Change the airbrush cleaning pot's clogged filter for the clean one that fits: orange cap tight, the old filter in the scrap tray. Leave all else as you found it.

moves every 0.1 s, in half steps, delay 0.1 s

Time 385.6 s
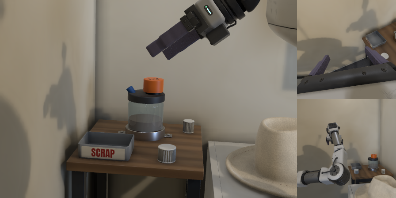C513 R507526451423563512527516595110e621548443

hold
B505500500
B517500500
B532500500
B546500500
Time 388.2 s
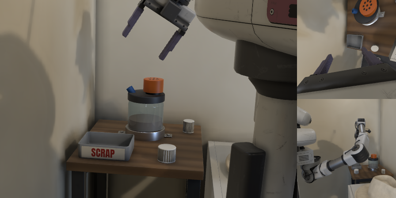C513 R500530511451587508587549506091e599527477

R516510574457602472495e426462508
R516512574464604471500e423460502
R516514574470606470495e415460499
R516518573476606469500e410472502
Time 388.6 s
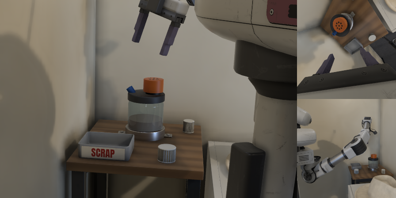C513 R504533526474597504570521431081e584519479

R516524568483604470500
R513538554489592477500
R510552538494572483500
R505550520497546490500
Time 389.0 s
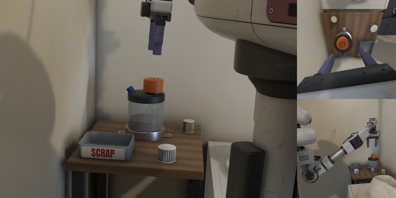C513 R507538540496600500506500400076e566516480

R499538507501524497497
R498524501502510499497
R500514500500504500497
R500506500500502500500
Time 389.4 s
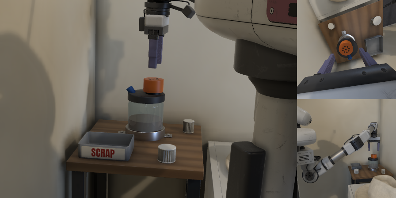C513 R508546542500600500483500402072e566518481

R500502500
hold
hold
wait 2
R499514503500520500500
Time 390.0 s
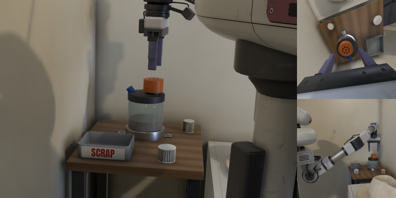C513 R508547542500600500482500402073e567518481

R498532505500538500497
R498546505500536500500
R499552503500524500500
R498546501
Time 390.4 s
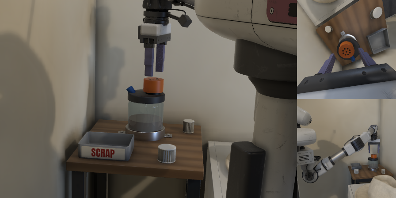C513 R507553543500600500463500407069e569520482

R498536501
R500520500
hold
R500500500500500500497
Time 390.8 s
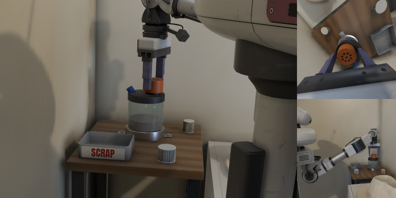C513 R507560543500600500459500409070e571522483

R500498500500500500497
hold
hold
hold
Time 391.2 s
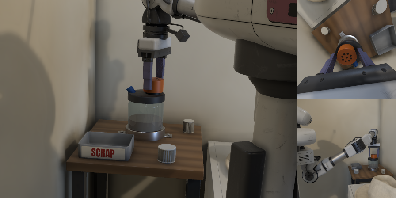C513 R507560543500600500459500409067e571522483

hold
R499500498500500500460
R499500498500500500460
R500500500500500500460
R500500500500500500490
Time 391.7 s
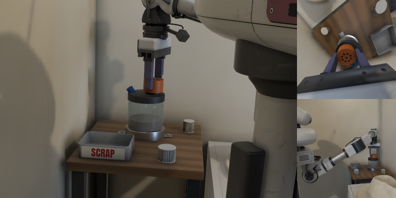C513 R507560543500600500459500409052e571522483

R500500500500474500490
R500500500500426500490
R500500500500390500500
R500500500500378500500
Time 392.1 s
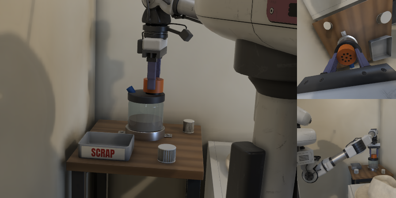C513 R507560543500600500492500400052e571523484

R500500500500376500500
R500500500500376500500
R500500500503376501500
R500500500503378501500
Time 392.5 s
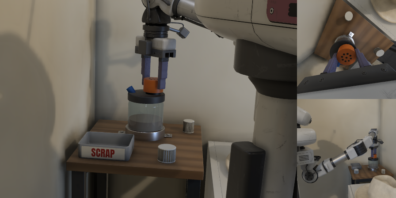C513 R507560543500600500573500432052e571527485

R500500500503378501500
R500500500501378502500
R500500500501376502500
R500500500501376502500
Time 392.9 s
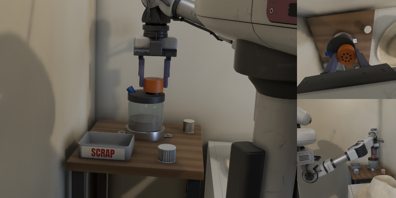C513 R507560543501600500599499514052e571529487

R500500500501378502500
R500500500501378502500
R500500500501378502500
R500500500501376502500
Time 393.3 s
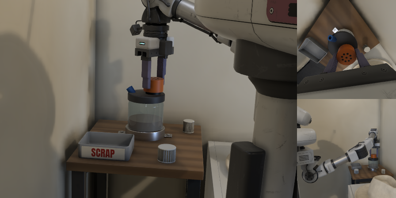C513 R507560543501600500551500586052e571532488

R500500500501376502500
R500500500501378502500
R500500500501378502500
R500500500501376502500e500500500
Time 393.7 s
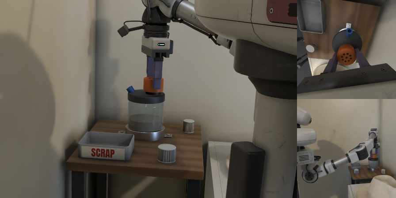C513 R507560543500600500464500593052e571534488

R500500500503376501500
R500500500503378501500e501498502
R500500500503378501500
R501500502501378502500
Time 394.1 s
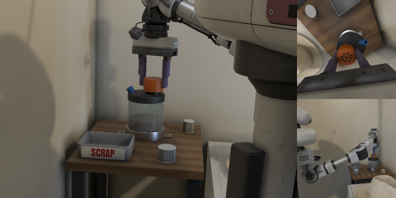C513 R507560543501600500405501530052e570534488

R500500500501376502500
R500500500501376502500
R500500500501404502511
R500500500501452502500
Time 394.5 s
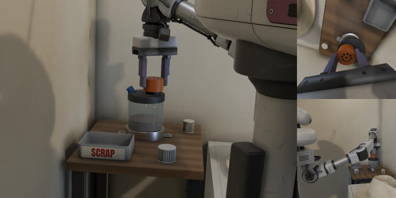C513 R507560543501600500416501446052e570535489

hold
hold
hold
hold
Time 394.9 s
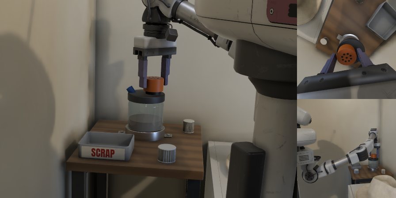C513 R507560543500600500423500436063e570536489

R498500501500526500500
R500500500500574500500
R500500500498610501500
R500500500498622501500
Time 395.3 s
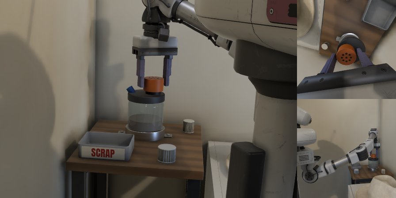C513 R507560543500600500406500466063e570535489

R500500500500622500500
R500500500500622500500
R500500500498622501500
R500500500498624501500
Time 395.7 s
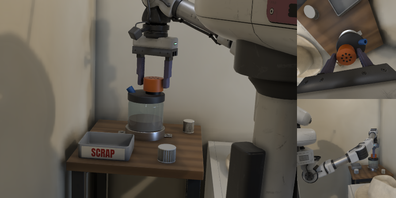C513 R507560543500600500415500552063e571533488

R500500500500624500500
R500500500500622500500
R500498500498622501500
R501500502498622501500
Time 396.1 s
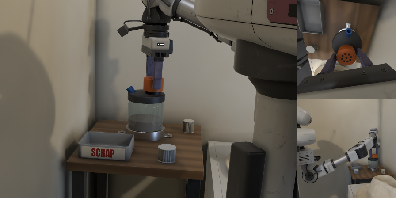C513 R507560543500600500488500599063e571531487

R500500500500622500500
R500500500500624500500
R500500500498624501500
R500500500498622501500
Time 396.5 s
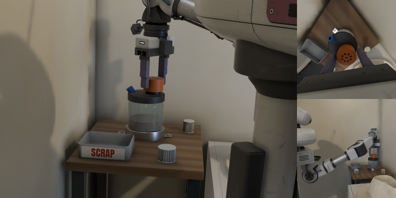C513 R507560543500600500570500571063e571528486

R500500500500622500500
R500500500499622498500
R500500500498622501500
R500500500498624501500
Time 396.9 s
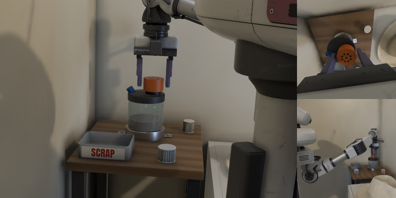C513 R507560543500600500600500490063e571525485

R502500499500624500500
R500500500500622500500e498492496
R498500501498622501500e499504503
R500500500498622501500
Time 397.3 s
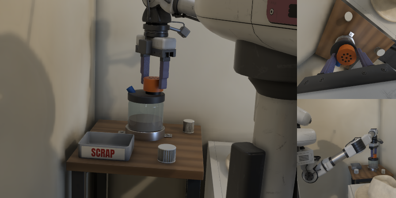C513 R507560543500600501554501416063e571522483

R500500500499596498460
R499498498500548500460
R499500498498514501460
hold
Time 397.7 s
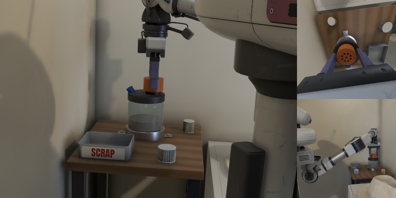C513 R507560543500600500502500400063e571521483

R500500500500500500460
R500500500500498500490
R500500500500472500490
R500500500502426499490
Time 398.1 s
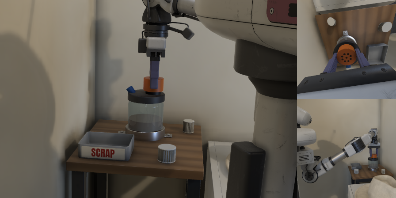C513 R507560543500600500504500400052e571521483

R500500500502390499500
R500500500502378499500
R500500500503378501500
R500500500503378501500
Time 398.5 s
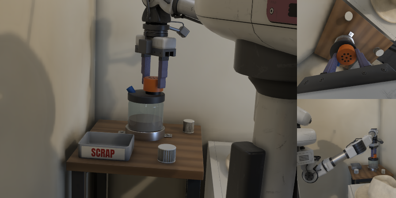C513 R507560543500600499573499432052e571524484

R500500500503378501500
R500500500503376501500
R500500500504376503500
R500500500502378504500
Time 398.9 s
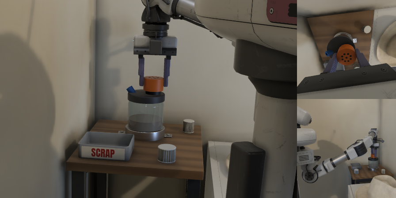C513 R507559543501600499599499514052e571527486

R500500500501378502500
R500500500501376502500
R500500500501376502500
R500500500501378502500
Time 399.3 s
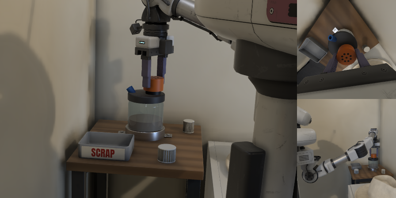C513 R507559543501600500550500586052e571530487

R500500500501378502500
R500500500501378502500
R500500500501376502500
R500500500501376502500
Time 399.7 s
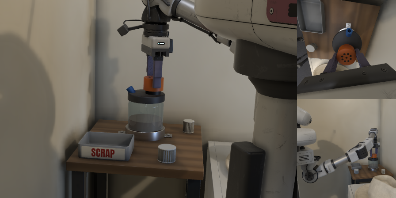C513 R507559543501600500465500593052e571532488

R500500500501378502500
R500500500501378502500
R500500500501376502500e502496499
R500500500501376502500
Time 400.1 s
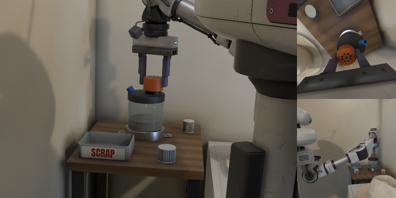C513 R507559543501600500405501530052e570534489

R500500500501378502500
R500500500500378500500
R500500500501404502500
R500500500501452502500
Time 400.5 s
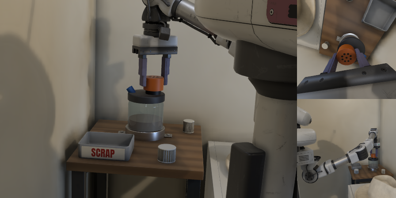C513 R507559543500600500416500446052e570534489

R500500500500486500500
hold
hold
R500500500500500500510
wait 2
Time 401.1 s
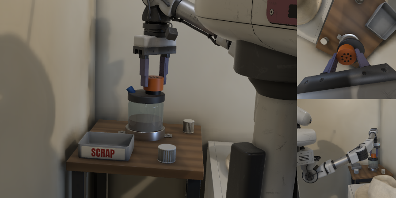C513 R507559543500600500423500436052e570535489

hold
hold
hold
R500500500500526500500
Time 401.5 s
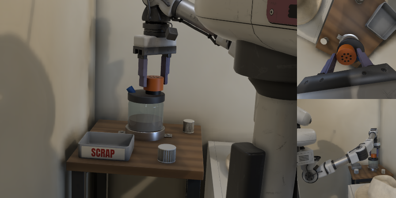C513 R507559543500600500423500436062e570535489

R500500500500574500500
R500500500498608501500
R500500500498618501500
R501500502500620500500
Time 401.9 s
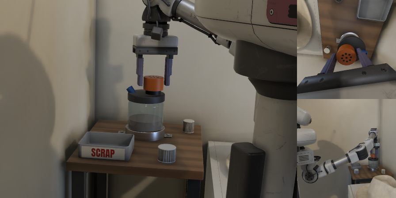C513 R507559543500600500401500487062e570534488

R500500500500620500500
R500500500500620500500
R500500500498620501500
R500500500498620501500
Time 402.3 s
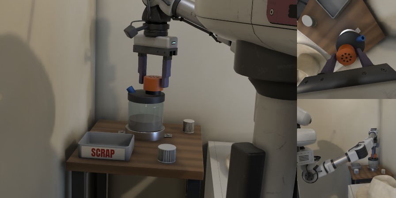C513 R507559543501600500427500568062e571532488

R500500500500620500500
R500500500500622500500
R500500500500622500500
R500500500498620501500
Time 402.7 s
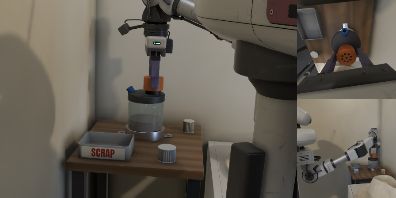C513 R507559543500600500506500600062e571529486

R500500500498620501500
R501500502500620500500
R500498500500620500500
R500500500500620500500
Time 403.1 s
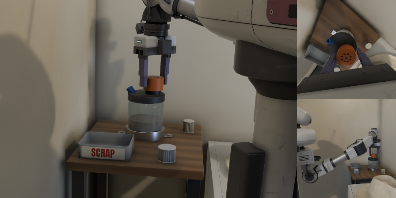C513 R507559543500600500581500559062e571527485

R500500500498620501500e497478490
R500500500498594501460
R500500500500548500460
R500500500500512500460
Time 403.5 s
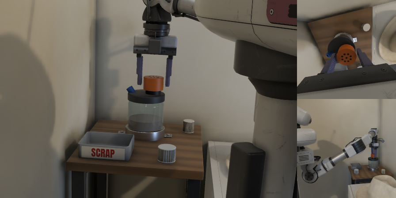C513 R507559543500600500599500489062e571523483

R500500500500500500460
R500500500500500500490
R500500500500500500490
R500500500500474500490
R500500500500426500500
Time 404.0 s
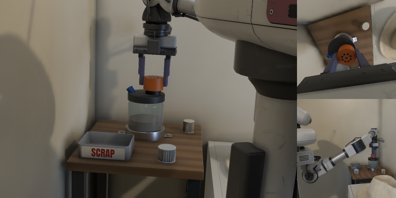C513 R507559543500600500599500487052e571522483

R500500500500392500500
R500498500502382499500
R500498500502380499500
R500498500502380499500
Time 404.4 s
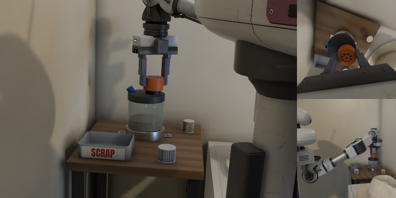C513 R507559543500600500586500552052e571525485

R500498500503380501500
R500498500503380501500
R500498500503378501500
R501498502503378501500
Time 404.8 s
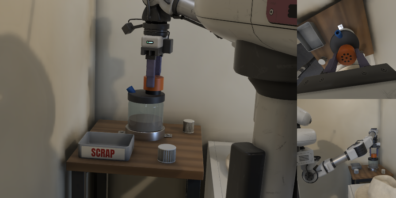C513 R507559543500600499515501599052e571528486

R501498502503380501500
R501498502503380501500
R501498502503380501500
R501498502504380503500
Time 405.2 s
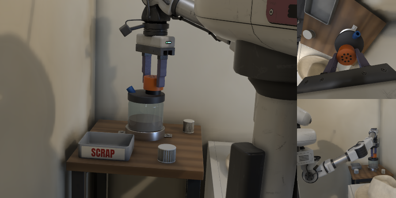C513 R507559543501600499433501574052e570531487

R501498502504380503500
R499498503502380504500
R499498503502380504500
R499498503502380504500
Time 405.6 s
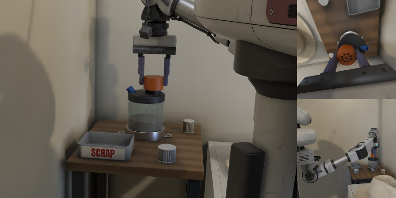C513 R507559543502600499400502496052e570533488

R499498503502406504511
R499498503500452504500
hold
hold
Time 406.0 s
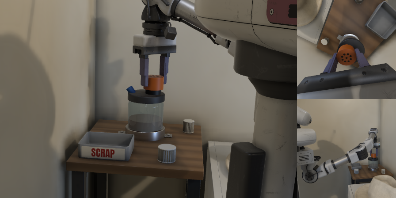C513 R507559543501600500423501437052e570534489

R500500500499500503500
hold
R499500498500526500500
R500500500500574500500
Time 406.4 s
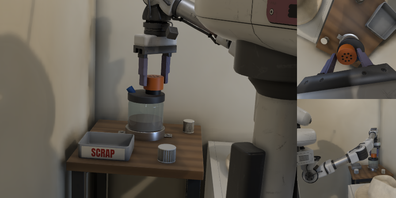C513 R507558543500600500423500436063e570534489

R500500500498608501500
R500500500498618501500
R500500500500620500500
R500500500500620500500
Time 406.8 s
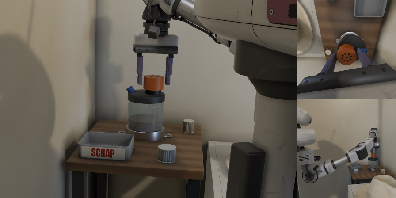C513 R507558543500600500400500498063e570533488

R500500500498620501500
R500500500498620501500
R500500500500620500500
R500500500500620500500
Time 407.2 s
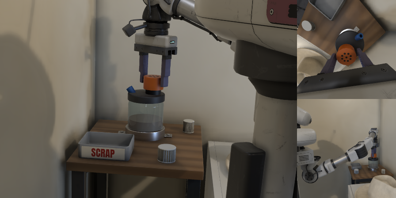C513 R507559543500600500434500575063e571531487

R500500500498622501500
R500500500498622501500
R500500500500620500500
R500500500500620500500
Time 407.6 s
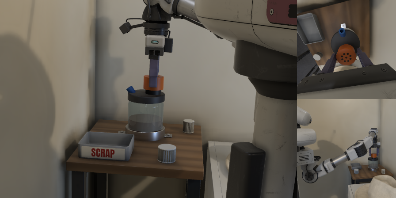C513 R507559543500600500517500599063e571528486

R500500500498620501500
R500500500498620501500
R500500500499620498500
R500500500499620498500
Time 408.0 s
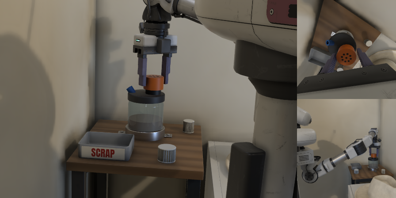C513 R507559543500600500587500550063e571525485

R497500499500594500460
R500500500500548500460
R500500500500512500460
hold
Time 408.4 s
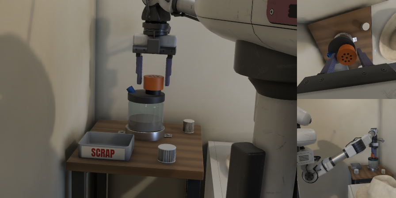C513 R507559543500600500599500488063e570523483

R500500500500500500460
R500500500500500500490
R500500500501474502490
R500500500501426502490
